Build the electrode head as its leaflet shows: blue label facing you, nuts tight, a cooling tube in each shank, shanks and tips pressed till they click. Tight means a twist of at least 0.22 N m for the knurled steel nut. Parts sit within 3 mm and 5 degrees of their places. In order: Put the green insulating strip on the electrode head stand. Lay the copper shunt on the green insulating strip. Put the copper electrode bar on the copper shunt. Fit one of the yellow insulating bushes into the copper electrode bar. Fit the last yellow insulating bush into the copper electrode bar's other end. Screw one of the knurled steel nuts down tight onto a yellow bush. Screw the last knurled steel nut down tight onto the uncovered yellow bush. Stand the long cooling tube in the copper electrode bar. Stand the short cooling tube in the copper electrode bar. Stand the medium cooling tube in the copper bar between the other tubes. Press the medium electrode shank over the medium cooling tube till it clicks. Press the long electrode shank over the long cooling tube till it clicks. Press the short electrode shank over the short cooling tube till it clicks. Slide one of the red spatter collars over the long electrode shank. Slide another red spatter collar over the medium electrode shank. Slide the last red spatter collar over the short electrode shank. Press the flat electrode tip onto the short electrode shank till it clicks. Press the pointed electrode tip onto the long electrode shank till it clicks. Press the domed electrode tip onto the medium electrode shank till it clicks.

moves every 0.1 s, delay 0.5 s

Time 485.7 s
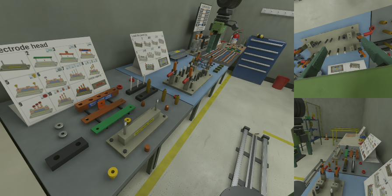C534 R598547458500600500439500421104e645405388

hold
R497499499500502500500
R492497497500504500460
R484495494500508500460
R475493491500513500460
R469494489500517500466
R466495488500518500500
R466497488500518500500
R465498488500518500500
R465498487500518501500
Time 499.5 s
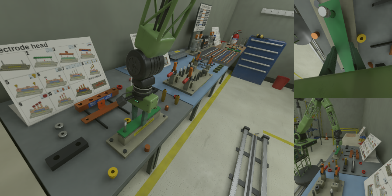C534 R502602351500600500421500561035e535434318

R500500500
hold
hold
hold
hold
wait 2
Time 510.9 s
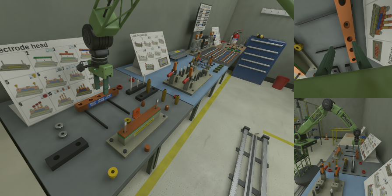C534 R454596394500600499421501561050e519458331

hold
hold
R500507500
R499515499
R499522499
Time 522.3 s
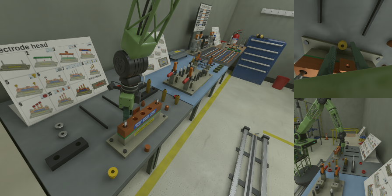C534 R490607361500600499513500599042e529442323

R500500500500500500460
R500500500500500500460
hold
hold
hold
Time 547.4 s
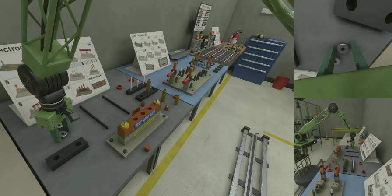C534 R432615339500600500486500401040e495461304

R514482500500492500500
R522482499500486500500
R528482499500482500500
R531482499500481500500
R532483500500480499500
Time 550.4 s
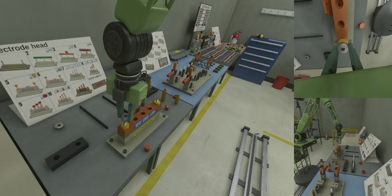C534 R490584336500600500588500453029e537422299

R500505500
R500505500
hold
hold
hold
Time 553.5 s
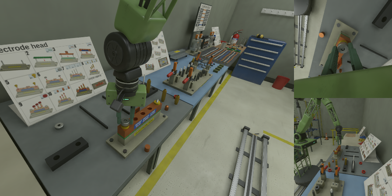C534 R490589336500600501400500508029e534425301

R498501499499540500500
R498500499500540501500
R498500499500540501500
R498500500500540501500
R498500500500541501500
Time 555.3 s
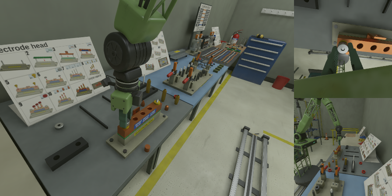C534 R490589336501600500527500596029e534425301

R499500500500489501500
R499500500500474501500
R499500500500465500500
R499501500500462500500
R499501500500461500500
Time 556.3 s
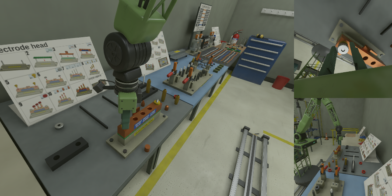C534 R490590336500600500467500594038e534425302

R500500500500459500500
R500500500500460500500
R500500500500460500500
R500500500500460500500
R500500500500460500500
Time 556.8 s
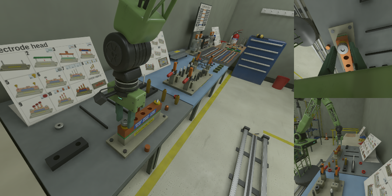C534 R490590336500600500415500552038e534425301

R500500500500460500500
R500500500500460500500
R500500500500460500500
R500500500500460500500
R500500500500459500500
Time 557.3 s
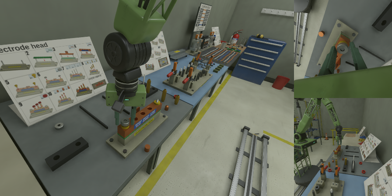C534 R490590336500600500404500472038e534425301

R500500500500459500500
R500500500500460500500
R500500500500460500500
R500500500500460500500
R500500500500460500500
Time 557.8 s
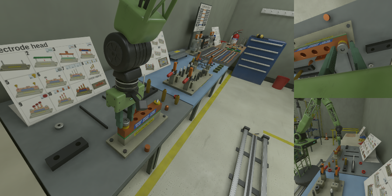C534 R489590336500600500443500418038e534425301

R500500500500460500500
R500500500500460500500
R500500500501460500500
R500500500501459500500
R500500500500459500500
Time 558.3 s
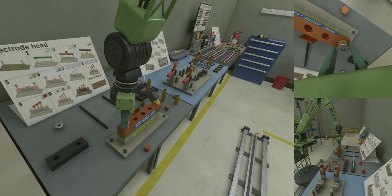C534 R489590336500600500522500402038e534425302

R500500500500460500500
R500500500500460500500
R500500499500460500500
R500500500500460500500
R500500500500460500500
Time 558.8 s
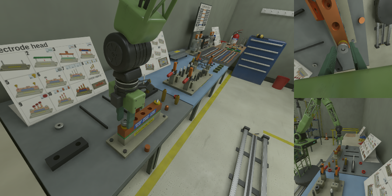C534 R489590336500600500579500438038e534425301

R499500500500460500500
R499500500500462500500
R500500500500476500500
hold
hold
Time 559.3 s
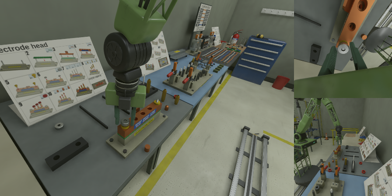C534 R490590336500600500600500508038e534425301

R500500500500500500462
hold
hold
hold
R499500500500503500500
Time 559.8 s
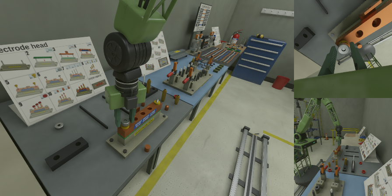C534 R489590336500600500587500550038e534425301

R499499500500517500500
R499500500500532500500
R499500499500539500500
R499500499500541500500
R499500499500541500500
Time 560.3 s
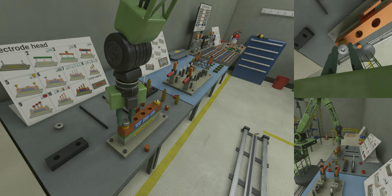C534 R490590336500600500587500550029e534425302

R499500499500541500500
R498500499500541500500
R498500499500542500500
R498500499500542500500
R498500499500541500500
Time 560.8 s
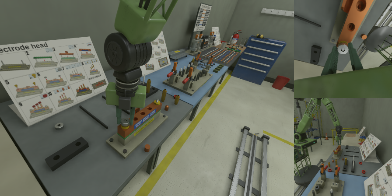C534 R490590336500600500599500484029e534425302

R498500500500541501500
R498500500500541501500
R498500500500541501500
R498500499500541501500
R498500500500541501500
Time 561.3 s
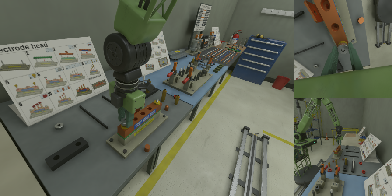C534 R490590336501600501560500420029e533425301

R498500500500541501500
R498500500500541501500
R498500500500541501500
R498500500500541501500
R498500500500541500500
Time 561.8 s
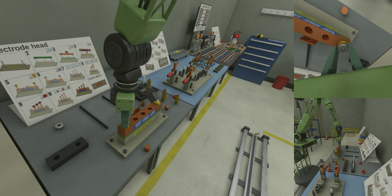C534 R490590336500600500489500401029e533425301

R498499500500541500500
R498499500500541501500
R498499500500541501500
R498499500500541501500
R498499500501541501500
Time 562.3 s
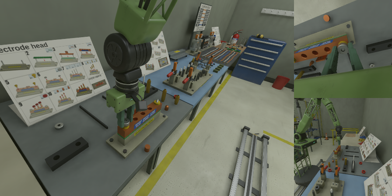C534 R490590336501600500424500435029e533426302

R498499500501541500500
R498500500500541500500
R498500500500542501500
R499500500500542501500
R499500500500541501500
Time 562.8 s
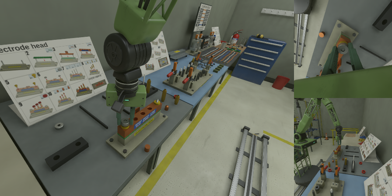C534 R490590336500600500400500497029e533426302

R499500500500541501500
R499500500500541500500
R499500500500541500500
R499500500500541501500
R499500500500541501500
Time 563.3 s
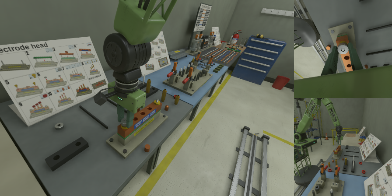C534 R490590336500600500430500572029e533426302

R499500500500540500500
R499500500500530500500
R499499500500514500500
hold
hold
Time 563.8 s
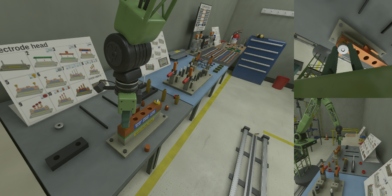C534 R490590336500600500499500600029e534426302

R500500500500500500500
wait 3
R500500500500500500510
R500500500500500500509
hold
hold
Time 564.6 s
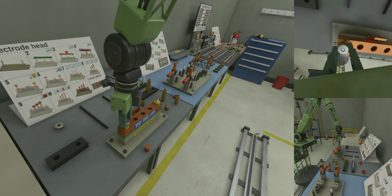C534 R490590336500600500526500597029e533426302

R500500500500498500500
R499500500500484500500
R499500500500469500500
R499500500500462500500
R500499500500460500500
R500500499500459500500
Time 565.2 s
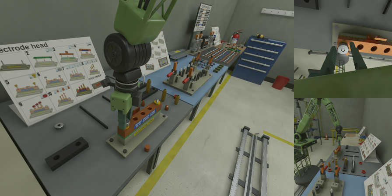C534 R490590336500600500526500596038e533426302

R500500499500460500500
R500500500500460500500
R500500501500460500500
R500500500500460500500
R500500500500460500500
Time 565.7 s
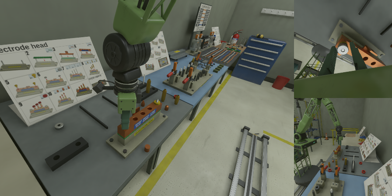C534 R489590336500600500466500594038e533426301

R500500500500459500500
R500500500500459500500
R500500500500460500500
R500500500500460500500
R500500500500460500500
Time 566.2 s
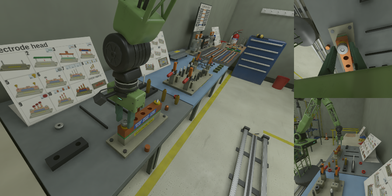C534 R489590336500600500411500546038e533426301

R500500500500460500500
R500500500500460500500
R500500500500460500500
R500500500500460500500
R500500500500460500500
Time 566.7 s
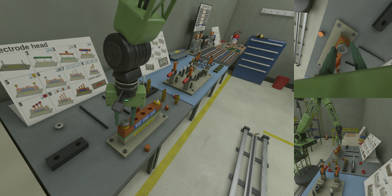C534 R489590336500600500402500479038e533426301

R500500500500459500500
R500500500500459500500
R500500500500460500500
R500500500500460499500
R500500500500460500500
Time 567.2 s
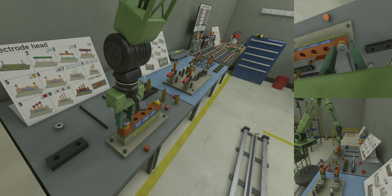C534 R489590336500600500443500418038e533425301

R500500500500460500500
R500500500500460500500
R500500500500460500500
R500500500500460500500
R500500500501459500500
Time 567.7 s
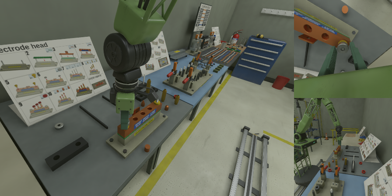C534 R489590336500600500522500403038e533426302

R500500500500459500500
R500500500500460500500
R500500500500460500500
R500500499500460500500
R500500500500460500500
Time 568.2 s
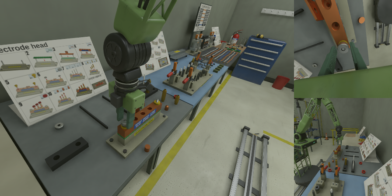C534 R489590336500600500583500444038e533426301

R500500500500460500500
R500500500500469500500
R500500500500485500500
R500500500500496500500
R500500500
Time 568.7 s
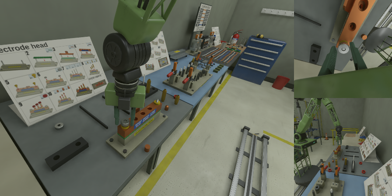C534 R489590336500600500599500516038e533426301

R500500500500500500462
hold
R500500500
hold
hold
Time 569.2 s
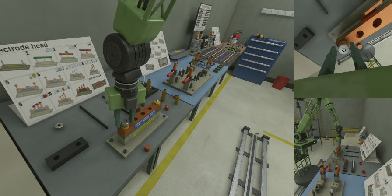C534 R489590336500600500586500550038e533425301

hold
R499499499500509500500
R499499499500525500500
R499499499500537500500
R499499499500541500500
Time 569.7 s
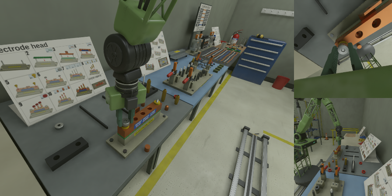C534 R490590336500600500586500550029e533426302

R498499499500541500500
R498499499500541500500
R498499499500541500500
R498499499500541500500
R498499499500541501500
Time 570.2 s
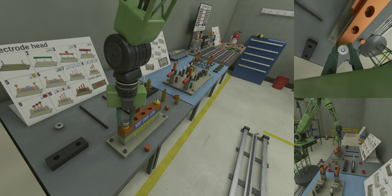C534 R490590336500600500600500506029e533426302

R498499499500542501500
R498499499500542500500
R498499499500541500500
R497499499500541501500
R497499499500541501500
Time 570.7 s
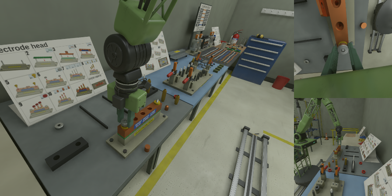C534 R490590336500600500582500442029e533426302

R497499499500541501500
R497499500500541501500
R497499500500541501500
R497499500500541501500
R497499500500541501500
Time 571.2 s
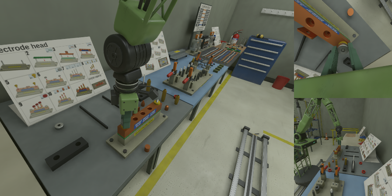C534 R490590336501600500512500401029e533426302

R497499500501541501500
R497499500501541501500
R497499500500542501500
R498499500500542500500
R498499500500541500500
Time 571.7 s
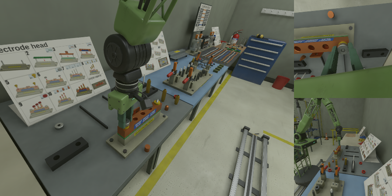C534 R490590336501600500441500420029e533426302

R498499500500541501500
R498499500500541501500
R498499500500541500500
R498499500500541500500
R498499500501541501500
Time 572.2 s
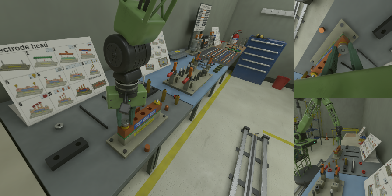C534 R490591336501600500403501475029e533426302

R498499500501541500500
R499499500500541500500
R499499500500541501500
R499499500500542501500
R499499500500541501500
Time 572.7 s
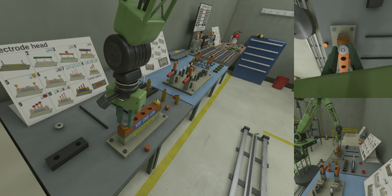C534 R490591336500600500416500555029e533426302

R499499500500541500500
R499499500500541500500
R499499500500537500500
R499499500500522501500
R499499500500508501500
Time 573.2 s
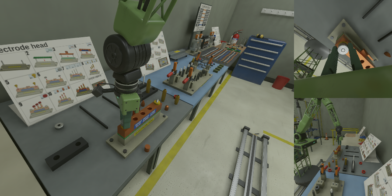C534 R490591336500600500477500597029e533426302

hold
R499499499500500500500
hold
hold
R500500500
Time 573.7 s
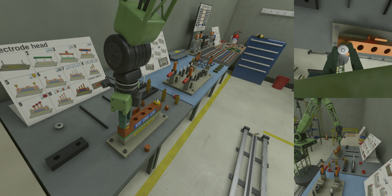C534 R490591336500600500527500596029e533426302

hold
hold
hold
R500500500
hold
hold
hold
R500500500500500500510
R500500500500500500509
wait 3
R500500500500488500500
R499499500500472500500
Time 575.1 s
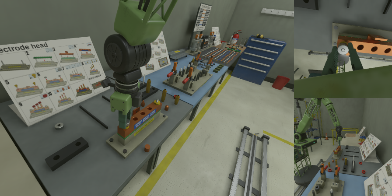C534 R490591336500600500527500596037e533426302

R499499500500462500500
R500499499500460500500
R500500499500460500500
R500500500500460500500
R500500501500459500500
R500500500500459500500
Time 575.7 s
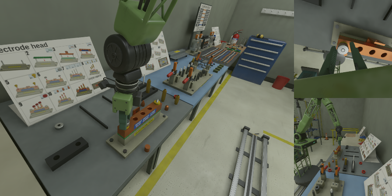C534 R489590336500600500500500600038e533426302

R500500500500460500500
R500500500500460500500
R500500500500460500500
R500500500500460500500
R500500500500460500500
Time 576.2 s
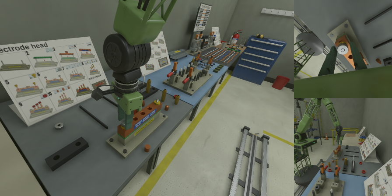C534 R489590336500600500437500578038e533426302

R500500500500460500500
R500500500500460500500
R500500500500459500500
R500500500500459500500
R500500500500460500500
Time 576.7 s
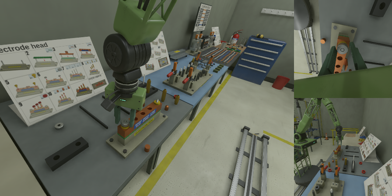C534 R489590336500600500400500506038e533426302

R500500500500460500500
R500500500500460500500
R500500500500460500500
R500500500500460500500
R500500500500460500500
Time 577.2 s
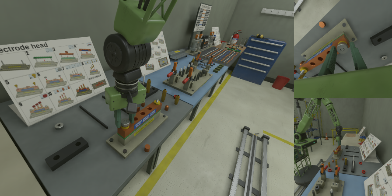C534 R489590336500600500423500436038e533426302

R500500500500460500500
R500500500501459500500
R500500500501459500500
R500500500500460500500
R500500500500460500500
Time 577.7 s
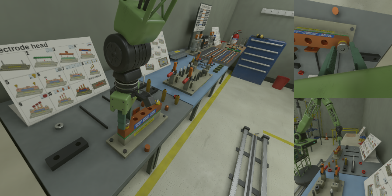C534 R489590336500600500488500401038e533426302

R500500500500460500500
R500500499500460500500
R500500500500460500500
R500500500500460500500
R500500500500460500500
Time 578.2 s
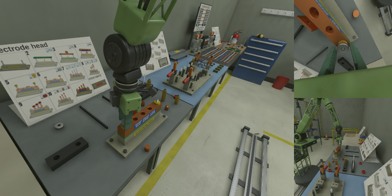C534 R489590336500600500553500415038e533426302

R500500500500460500500
R500500500500460500500
R500500500500459500500
R500500500500466500500
R500500500500482500500
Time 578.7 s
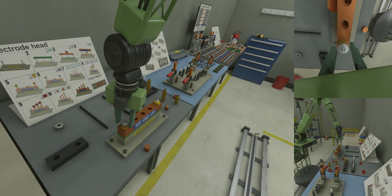C534 R489590336500600500598500482038e533426302

R500500500500494500500
hold
R500500500500500500462
hold
hold
